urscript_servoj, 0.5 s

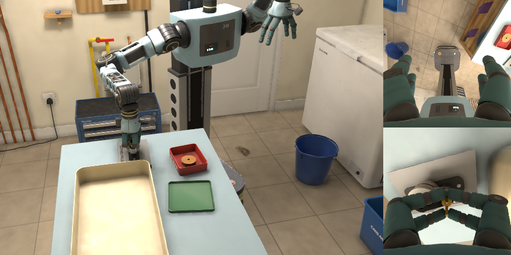R joints -35 67 39 98 72 -95 29, 337 -557 64, 0 0 -100, 81 -59 0, 0, tips 19 -8 109, 19 7 109, -19 7 109, -19 -8 108. L joints 142 -3 -125 52 -29 101 -47, 474 2 421, 0 0 -100, 0 -100 0, 112, tips 19 66 131, 19 -66 131, -19 -66 131, -19 66 131. Torso joints 669. Base. Camera 1440 -1035 859, -71 48 -52, 56 83 0
servoj([-0.6032, 1.1702, 0.6807, 1.7159, 1.2520, -1.6529, 0.5148]) # right
rq_move(255) # right
set_thumb([0.019, -0.008, 0.109]) # right
set_index([0.019, 0.007, 0.109]) # right
set_middle([-0.019, 0.007, 0.109]) # right
set_ring([-0.019, -0.008, 0.108]) # right
servoj([2.4825, -0.0608, -2.1869, 0.8991, -0.5012, 1.7554, -0.8127]) # left
rq_move(0) # left
set_thumb([0.019, 0.066, 0.131]) # left
set_index([0.019, -0.066, 0.131]) # left
set_middle([-0.019, -0.066, 0.131]) # left
set_ring([-0.019, 0.066, 0.131]) # left
set_torso([0.669])
set_base([0.000, 0.000, 0.0000])

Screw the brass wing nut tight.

servoj([-0.4745, 1.1027, 0.6330, 1.7169, 1.1755, -1.7308, 1.8801]) # right
set_thumb([0.019, -0.002, 0.104]) # right
set_index([0.019, -0.001, 0.102]) # right
set_middle([-0.019, -0.002, 0.101]) # right
set_ring([-0.019, 0.000, 0.101]) # right
servoj([2.4831, -0.0586, -2.1871, 0.9001, -0.5013, 1.7557, -0.8138]) # left
set_base([0.000, 0.000, 0.0001])
